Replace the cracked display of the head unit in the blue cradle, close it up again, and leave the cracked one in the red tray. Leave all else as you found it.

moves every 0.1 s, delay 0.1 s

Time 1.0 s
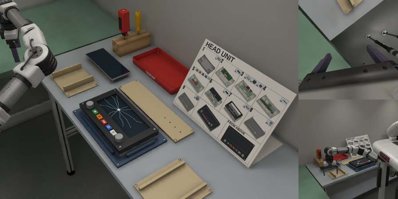C541 R356708566500600500524499403110e406666493

hold
R500498500
R500492500e500492500
R500484500e500483500
R499476500e500477500
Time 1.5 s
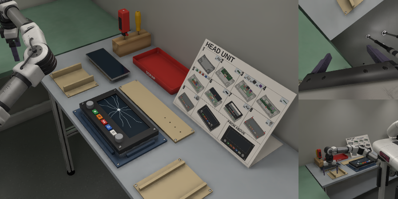C541 R357706566500600499524499403110e406665493

R500472500e499475500
R500473500e499476500
R500477500e500478500
R500479500e500478500
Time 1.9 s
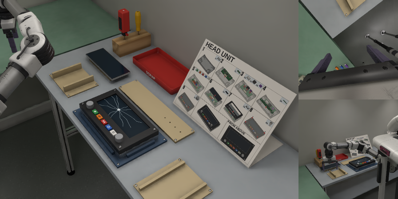C541 R356694566500600500524499403110e405652493

R500479500e500478500
R500479500e500478500
R500479500e500478500
R500482500e501480500
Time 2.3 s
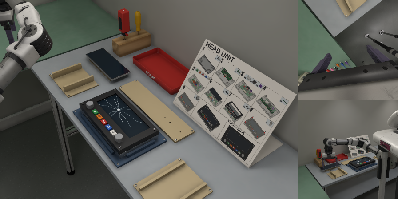C541 R356685566500600499524499403110e405643493

R500488500e501485500
hold
hold
hold
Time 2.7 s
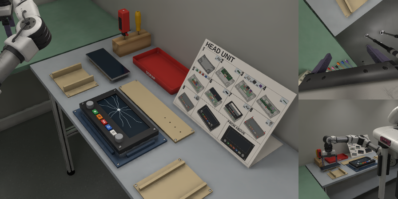C541 R356682566500600500524500403110e406639493

hold
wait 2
R501500499 B501501501
R502500497 B502501502
R502500495500501500500 B503502504
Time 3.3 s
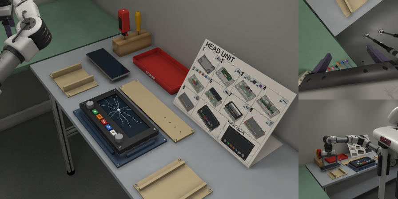C541 R356682566500600500524500403110e406639493

R503500494 B504503505
R504500492500502500500 B505504507
R504500491 B505505508
R505500490500502500500 B506506509
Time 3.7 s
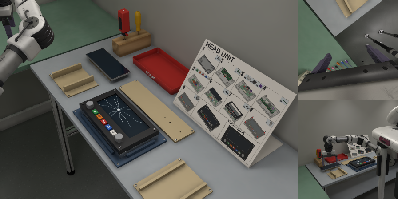C541 R357682566500600500524500403110e408639494

R505500488500502500500 B507506510
R506500487500502500500 B509506512
R507500485500503500500 B509507513
R507500484499503500500 B510508513
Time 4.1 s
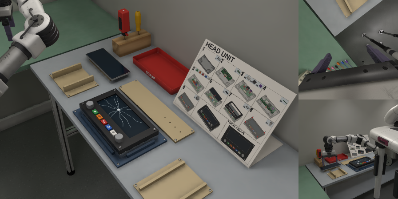C541 R356682566500600500524500403110e413638498

R507500484499503500500 B510509514
R508500483500503500500 B511509516
R509500481500503500500 B512510517
R509500480500503500500 B513510517
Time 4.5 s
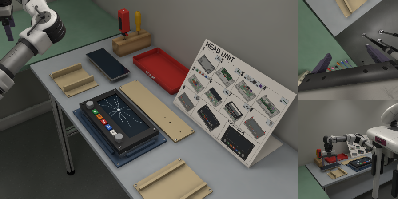C541 R356682566500600500524500403110e417638501

R509500480499504500500 B513511517
R510500479499504500500 B513511518
R509500479500504500500 B513511518
R509500478500503500500 B513511519
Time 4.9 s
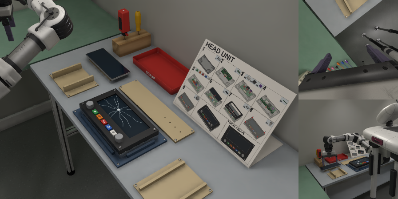C541 R356682566500600500523500403110e422637507

R510500478499504500500 B514511519
R510500478499504500500 B514511519
R510500478500504500500 B514511519
R510500478500504500500 B513512519
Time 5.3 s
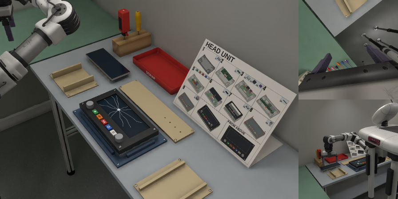C541 R356682566501600500523499403110e427636512

R509500478500504500500 B513512519
R509501479499503500500 B513511518
R509500479499503500500 B513510518
R510500479499503500500 B513510518
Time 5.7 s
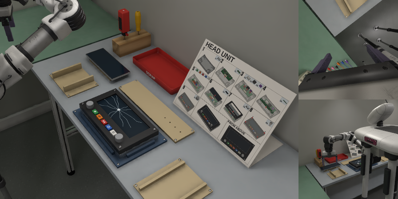C541 R356682566500600500523500403110e432635518

R509500481500504500500 B513510517
R508500482500504500500 B512510516
R508500482500503500500 B511510516
R507500482500502500500 B511509515
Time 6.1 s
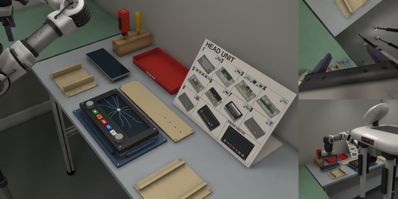C541 R356682566500600500523500403110e436635525

R507500484499502500500 B510508514
R507500486499503500500 B509507512
R506500487500503500500 B508507512
R505500488500502500500 B508507511
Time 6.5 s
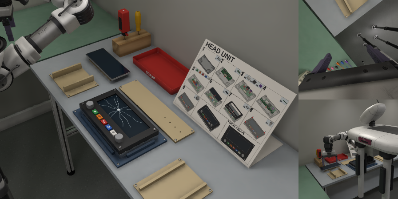C541 R356682566500600500523499403110e438635530

R505500489500502500500 B507506510
R504500491 B506505508
R503500492500501500500 B505504506
R502500493 B504503505
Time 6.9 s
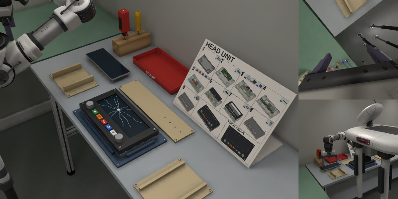C541 R356682566500600500524500403110e439635533

R502500495499501500500 B503502504
R502500497 B502501503
hold
hold
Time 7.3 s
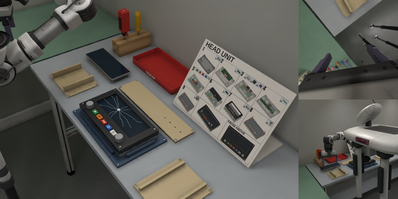C541 R356682566500600499524499403110e439635534

R513503494500505500460
R528506487500510500460
R540509481500514500460
R545510478500516500500
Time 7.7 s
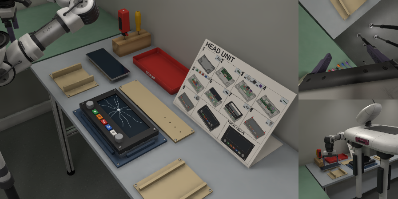C541 R363684562500600499515499401110e446638523

R548510476500518500500
R548510476500518499460
R546510476500519499465
R544510477499519500500
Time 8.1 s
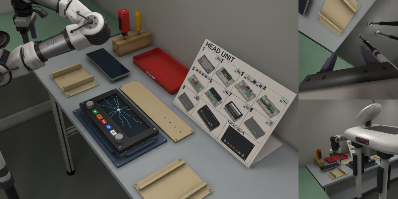C541 R383688552500600500490500401069e455646497

R542510477499519500500e502509434
R540510477500519499500e494499432
R538509477500518499500e491503437
R537508477500517500500e490513444
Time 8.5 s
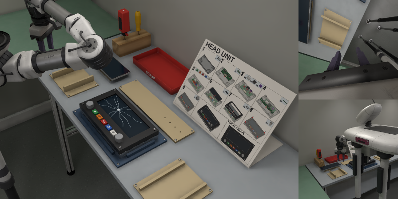C541 R398692544500600500466500406047e455648476

R539510475500514500500e483509441
R542510472500511499500e477506438
R543510468500510499500e472508440
R542511466500510500500e465501442
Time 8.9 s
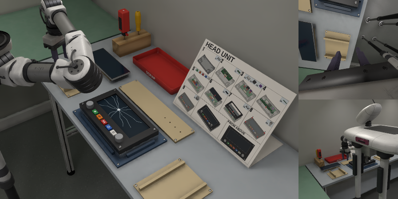C541 R416696531500600500446500416047e445654445

R538512463500512500500e462503446
R535511459499514499500
R530513459500516499500
R527516460500517500500
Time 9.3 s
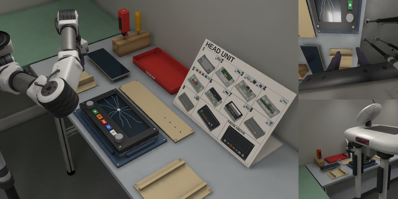C541 R431701515500600500431500427047e430658424

R523521464500515500500
R519526470499511499500
R513528481
R507525490
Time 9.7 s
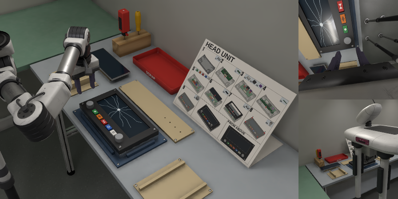C541 R439709502500600500419500441047e420664415

R502516496500500500500
hold
hold
hold
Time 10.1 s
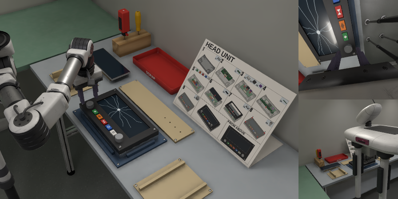C541 R441716499500600500419500442047e417669413

hold
R501508500
R501516500
R500519500
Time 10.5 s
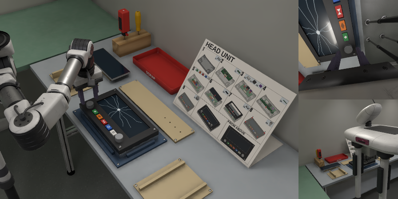C541 R441718499500600500419500442047e417669413

R500516500
R500510500500500499500
hold
hold
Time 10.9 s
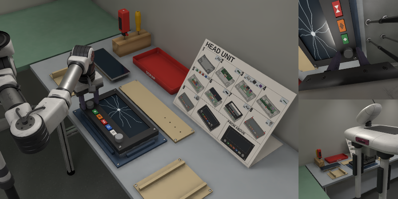C541 R441724499500600500419500442047e417672413

R500500500500500500460
R500500500500500500460
R500500500500500500460
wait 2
R500500500500500500467
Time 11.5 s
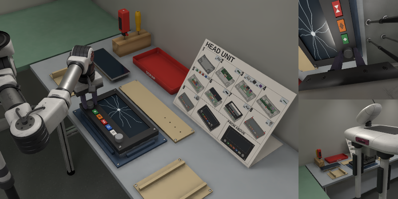C541 R441724499501600500419500442028e417672413

hold
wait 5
R500497500
R500495500
hold
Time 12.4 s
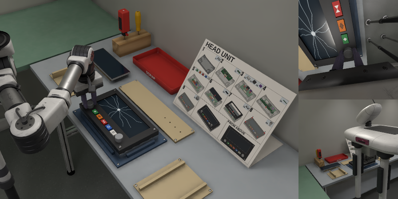C541 R441723499501600500419500442027e417672413

hold
hold
R500495500
R501490501
R506487505
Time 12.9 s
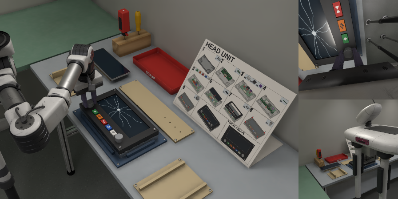C541 R441722499501600500419500442027e417671413

R513488510
R524491517
R533494523
R538497528
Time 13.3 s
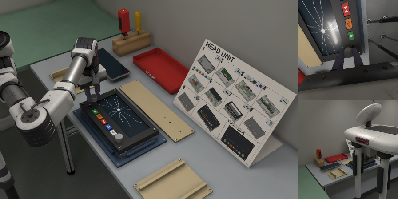C541 R447717503500600500419500442027e422668417

R540499530
R541500530
R542501530
R542502530
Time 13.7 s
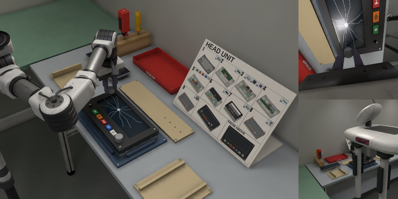C541 R465716516500600500419500442027e439666433

R541504530
R537514527
R531524522e516516526
R520534514e510520516
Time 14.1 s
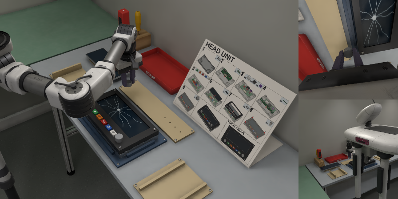C541 R481720528500600499419499442027e448668446

R511538507
R504534502
R501523501
R500512500
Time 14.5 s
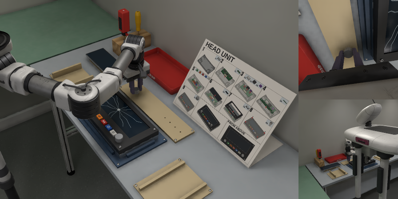C541 R486733530500600499419500442027e449674448

hold
R500501500
hold
R500501500500500500519
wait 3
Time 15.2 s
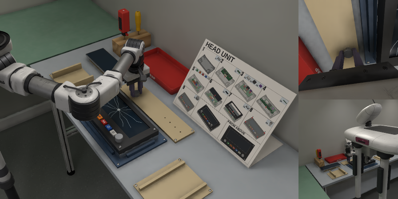C541 R486736530500600500419500442027e449675448

hold
hold
hold
hold
R500492500
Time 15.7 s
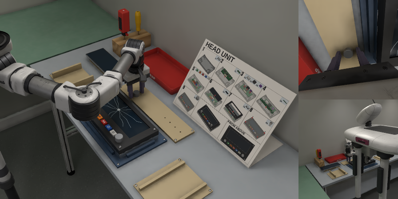C541 R486736530500600500419500442046e449675448

R500482500
R499469498
R498461493
R497460482
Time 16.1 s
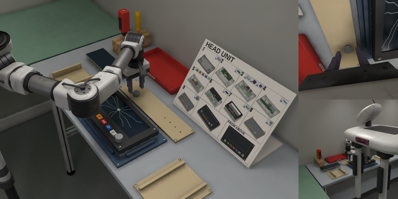C541 R485727530501600500419500442046e449672448

R496467470
R494479459
R493490452
R492497449e471504462
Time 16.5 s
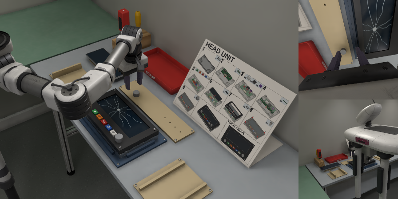C541 R483715517501600500419501442046e443665439

R491500449e468507462
R492501449
R492500449
R492500448
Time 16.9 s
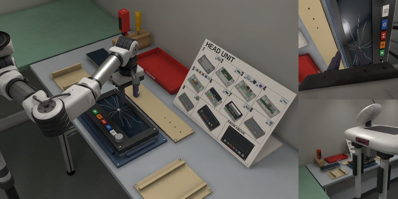C541 R479715493501600500419501442046e427667420

R492500449
R492501449
R492501449
R492501451
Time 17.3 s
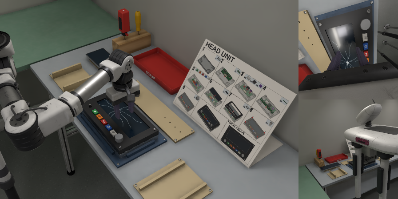C541 R475715472501600500419501442046e411668410

R493501455
R495504464
R497506475
R498505487
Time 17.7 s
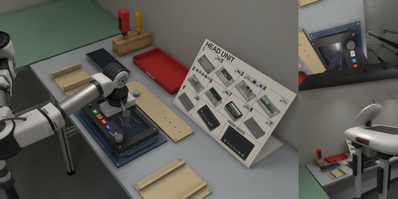C541 R473716456500600500419501442046e400670405

hold
hold
hold
hold
R500513500
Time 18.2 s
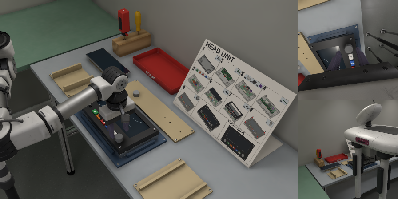C541 R473717455500600500419500442046e399670404

R499525500500500501460
R499521500500500501460
R500508500500500500460
hold
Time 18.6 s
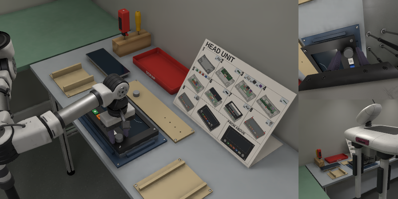C541 R472724455499600500419499442046e399673404

hold
R500500500500500500465
hold
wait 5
R500497500
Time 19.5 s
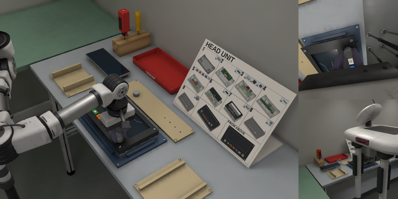C541 R472724455500600500419500442027e399673404

R500495500
hold
hold
hold
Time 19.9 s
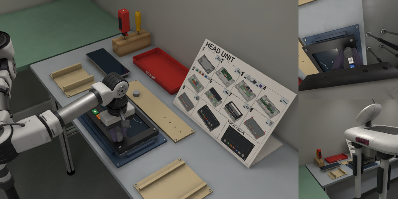C541 R472723455500600500419500442027e399673404

R500495500
R501490501
R506487504
R513488510
R524491517
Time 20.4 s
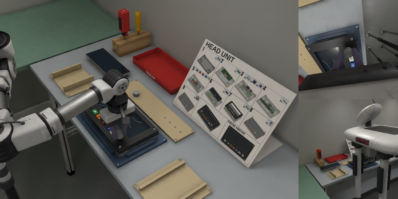C541 R473719456500600500419500442027e400671405

R532494524e538499518
R538497528e541498522
R541499530e541497525
R542500530e542498529
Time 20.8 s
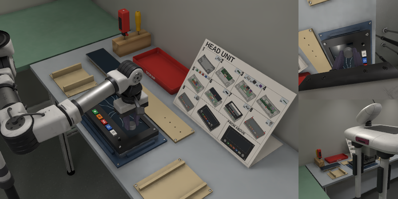C541 R485716465499600500419499442027e414669411

R542499530
R541502530
R541506530
R537514527
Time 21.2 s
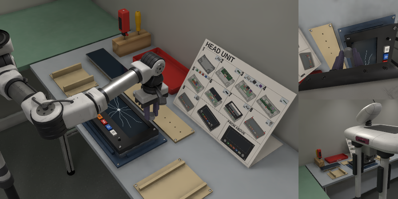C541 R505717478499600500419499442027e435668428

R531524522
R521533514
R512537507
R505533502
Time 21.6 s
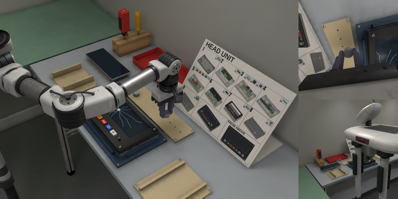C541 R516725486499600500419499442027e442671436

R501524501
R500512500500500499500
hold
hold
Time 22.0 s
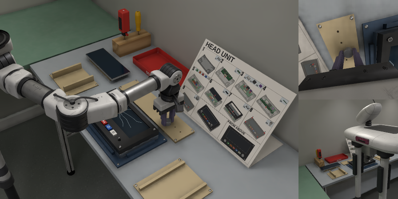C541 R517736487500600500419500442027e442676437

R500501499500500500519
hold
hold
R500500500
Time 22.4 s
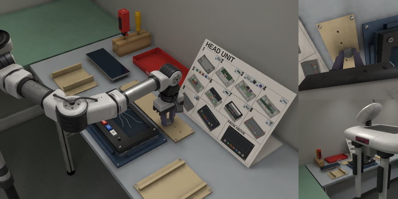C541 R517736487500600500419500442034e442676437

hold
hold
hold
R500492500
R499483501500501500520
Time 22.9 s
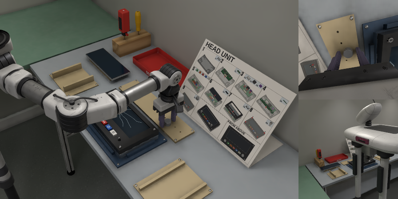C541 R517736487500600500419500442046e442676437

R497469507500507500500
R494460516500514500500
R489460529500518500500
R485468540500520500500e509488514
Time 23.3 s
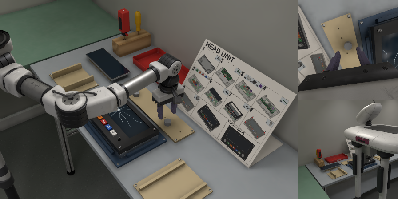C541 R516724490500600500413500450057e443670437

R483476548501519501500
R482480550501518501500
R481481550500518500500
R480481550500518500500
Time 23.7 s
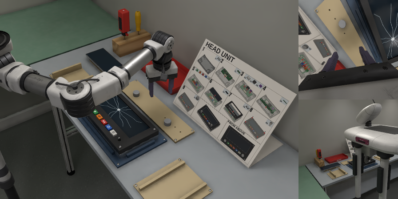C541 R508712511500600500402500478066e448664447

R481481551500517500500
R481482551500517501500
R481482551500518500500
R481482550501518500500
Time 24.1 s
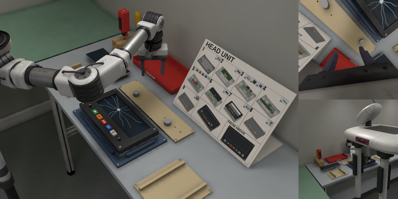C541 R501704532500600499400500504066e453659459

R481481550501517500500
R481482550501517501500
R481482551500518500500
R481482551500518500500
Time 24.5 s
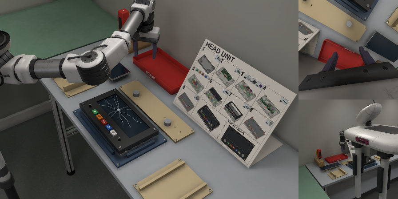C541 R494698550500600500403500525066e456655470

R481481551500517500500
R481481550501517500500
R481482550501517500500
R481482550500518500500
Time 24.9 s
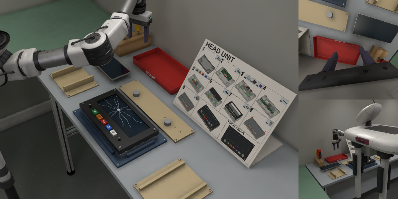C541 R486689574500600500414500552066e456648493

R481482551500518500500
R481482551500517500500
R481484551501517500500
R481487551501517500500
